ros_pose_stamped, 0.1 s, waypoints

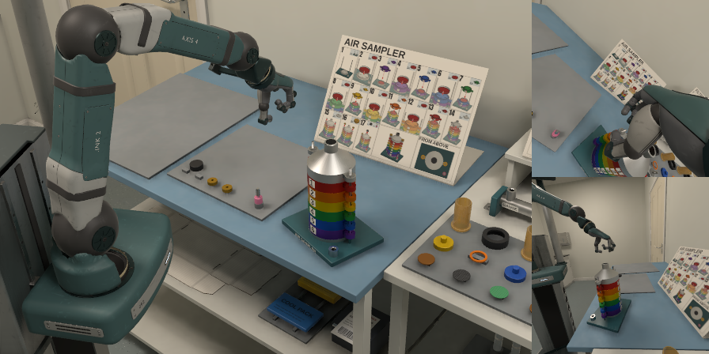R 300 463 280, 1 0 -100, 48 88 0, 22, tips 16 21 107, 17 72 107, 7 43 74. Base. Camera 658 -908 1085, -23 80 -56, 97 24 -6
pose: {position: {x: 0.2996, y: 0.4629, z: 0.2800}, orientation: {x: 0.246, y: 0.969, z: -0.001, w: 0.004}}
gripper: {position: 0.0216}
thumb: {thumb_x: 0.0164, thumb_y: 0.0212, thumb_z: 0.1067}
index: {index_x: 0.0167, index_y: 0.0720, index_z: 0.1073}
middle: {middle_x: 0.0066, middle_y: 0.0435, middle_z: 0.0738}
base: {forward: 0.0000, left: 0.0000, turn_left: 0.000}

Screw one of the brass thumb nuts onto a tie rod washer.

pose: {position: {x: 0.2227, y: 0.4998, z: 0.2296}, orientation: {x: 0.169, y: 0.986, z: -0.003, w: 0.001}}
gripper: {position: 0.0206}
thumb: {thumb_x: 0.0165, thumb_y: 0.0213, thumb_z: 0.1075}
index: {index_x: 0.0165, index_y: 0.0721, index_z: 0.1072}
middle: {middle_x: 0.0066, middle_y: 0.0435, middle_z: 0.0739}
base: {forward: 0.0001, left: 0.0000, turn_left: 0.000}
